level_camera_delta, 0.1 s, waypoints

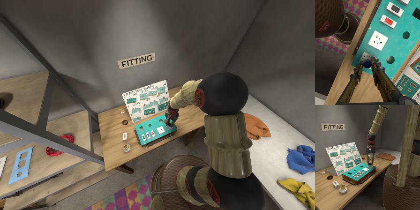R 106 813 402, 0 100 0, -81 0 59, 26. Base. Camera 914, 0 80 60, 100 0 0

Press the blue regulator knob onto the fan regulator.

R500501500500500500490 B500501500
